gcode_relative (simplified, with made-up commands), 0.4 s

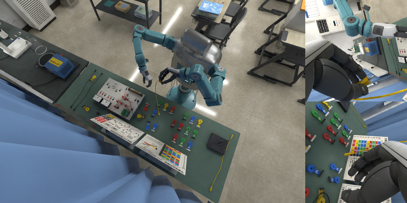R 490 -150 351, 34 -3 -94, 9 100 0, 26, tips 15 26 124, 24 67 125, 6 67 125. L 498 34 613, 77 -28 -57, 34 94 0, 8, tips 14 -34 125, 23 -56 126, 6 -58 125. Base. Camera 848 328 1378, -25 -29 -92, -69 73 -5

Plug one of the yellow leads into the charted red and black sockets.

T1 G91 G1 X0.3 Y-0.2 Z-0.2
T2 G91 G1 X0.1 Y-0.8 Z-0.3 A0.0 B0.0 C0.0 S0.0
